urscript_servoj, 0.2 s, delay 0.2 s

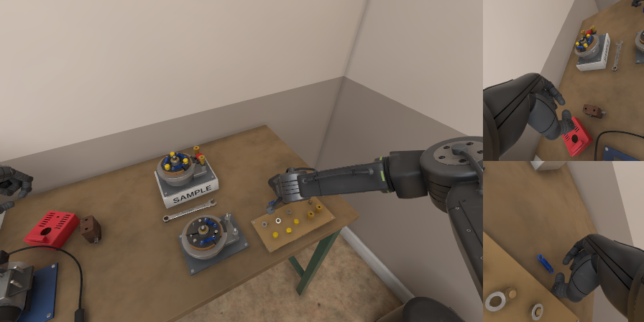R joints 88 29 -125 91 35 -46 68, 590 -141 24, 12 -28 -95, 91 41 -1, 8, tips 14 24 91, 14 54 92, 5 36 62, -8 34 55, -18 33 50. L joints 117 102 -107 115 92 -63 -4, 419 432 246, 0 0 -100, -95 31 0, 4, tips 15 -27 91, 15 -51 91, 6 -36 63, -8 -34 55, -18 -33 50. Torso joints 733. Base. Camera 136 -1 609, 73 -2 -68, -3 -100 0
servoj([1.5404, 0.5093, -2.1797, 1.5828, 0.6132, -0.7968, 1.1845]) # right
rq_move(229) # right
set_thumb([0.014, 0.024, 0.091]) # right
set_index([0.014, 0.054, 0.092]) # right
set_middle([0.005, 0.036, 0.062]) # right
set_ring([-0.008, 0.034, 0.055]) # right
set_little([-0.018, 0.033, 0.050]) # right
servoj([2.0363, 1.7747, -1.8661, 2.0150, 1.5975, -1.1064, -0.0628]) # left
rq_move(244) # left
set_thumb([0.015, -0.027, 0.091]) # left
set_index([0.015, -0.051, 0.091]) # left
set_middle([0.006, -0.036, 0.063]) # left
set_ring([-0.008, -0.034, 0.055]) # left
set_little([-0.018, -0.033, 0.050]) # left
set_torso([0.733])
set_base([0.000, 0.000, 0.0000])

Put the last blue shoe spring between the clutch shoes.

servoj([1.4773, 0.4884, -2.1720, 1.5221, 0.5669, -0.7736, 1.2025]) # right
rq_move(243) # left
set_thumb([0.015, -0.028, 0.091]) # left
set_middle([0.006, -0.036, 0.062]) # left
set_little([-0.017, -0.033, 0.049]) # left
set_base([0.000, 0.000, 0.0001])
